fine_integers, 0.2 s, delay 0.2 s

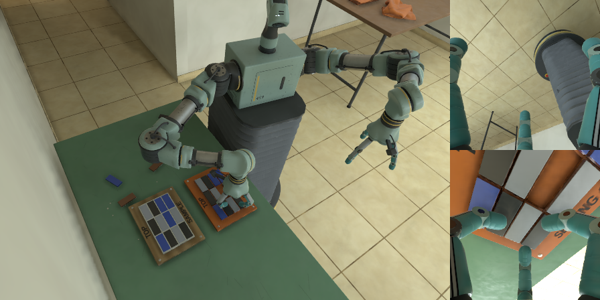R 410 -289 833, 0 0 -100, -16 99 0, 48, tips 0 -33 133, 26 15 132, -28 16 133. L 533 129 1077, 0 0 -100, 0 -100 0, 142, tips 0 82 147, 71 -41 147, -71 -41 147. Base. Camera 910 -632 1830, -56 32 -76, 41 91 8
40983,-28874,83321,-2506,31310,-58,4755,0,-3259,13328,2588,1529,13228,-2825,1642,13298,53341,12915,107693,31413,-6,-31,14210,0,8201,14657,7109,-4105,14653,-7109,-4105,14653,0,0,0

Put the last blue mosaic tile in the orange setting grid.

35864,-35965,84528,-3777,31173,-43,4534,0,-3083,13235,2621,1532,13217,-2608,1490,13206,53281,12890,107738,31408,-5,-15,14210,0,8202,14656,7109,-4105,14653,-7109,-4105,14653,3,16,3
